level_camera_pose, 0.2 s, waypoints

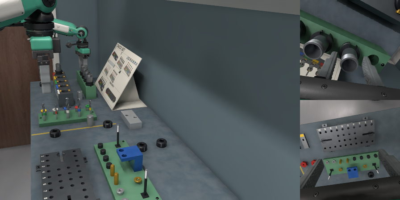R -266 234 671, 0 100 0, -40 0 92, 110. L -384 446 1579, 0 100 0, -60 0 80, 50. Base. Camera 568, 2 38 93, 100 -6 0
R433558418500600500460500592110 L404612645500600500440500580050 B500500500

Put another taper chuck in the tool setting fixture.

R434558418500600500460500592110 L404612645500600499440501580050
